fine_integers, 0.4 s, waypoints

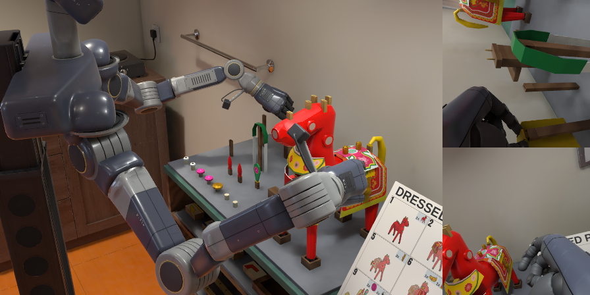R 502 -381 338, 3 86 -51, 99 4 13, 20, tips 17 23 106, 17 72 107, 6 44 74, -10 40 66, -21 39 60. L 659 313 150, 64 19 -75, -31 95 -2, 1, tips 15 -35 125, 16 -59 126, 6 -44 71, -10 -40 63, -21 -39 57. Base. Camera 134 -1200 832, 18 88 -44, 98 -21 -4
50247,-38093,33839,-15193,-17086,-10068,1951,1692,2322,10595,1678,7157,10728,628,4389,7381,-981,4010,6599,-2142,3894,5958,65917,31266,15030,-3850,23907,1132,102,1461,-3546,12486,1574,-5924,12567,633,-4371,7119,-969,-4002,6325,-2129,-3896,5715,0,0,0

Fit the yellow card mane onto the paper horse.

50225,-38088,33851,-15191,-17085,-10071,1977,1694,2315,10596,1699,7235,10761,630,4387,7347,-986,4006,6607,-2122,3896,5962,68252,29168,19836,-3715,23576,1376,0,1487,-3964,12363,1603,-5610,12484,628,-4364,7008,-973,-4081,6190,-2061,-3946,5631,-3,-23,-4
